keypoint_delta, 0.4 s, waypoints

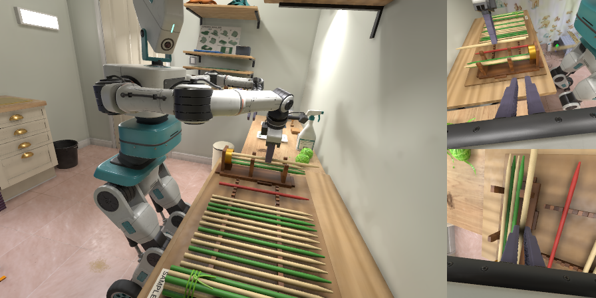R 205 329 756, 8 92 38, -19 39 -90, 11. L 166 250 1080, -18 58 -80, -97 0 23, 16. Base. Camera 467, 3 38 93, 100 -8 0

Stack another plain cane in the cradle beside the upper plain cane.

R512532547506485519509487530 L500500500 B500500500
